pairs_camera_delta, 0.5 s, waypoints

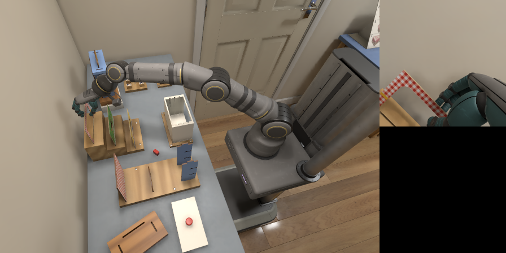R -375 -47 767, -29 61 74, -92 4 -39, 16, tips 13 25 104, 18 54 105, 3 54 105. Base. Camera 810, 5 -59 -81

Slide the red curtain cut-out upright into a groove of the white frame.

position x=+3 y=+0 z=-2 grip=-9 thumb thumb_x=+0 thumb_y=+6 thumb_z=-1 index index_x=+1 index_y=-3 index_z=+0 middle middle_x=+0 middle_y=-3 middle_z=+0 | base forward=+0 left=+0 turn_left=+0.0
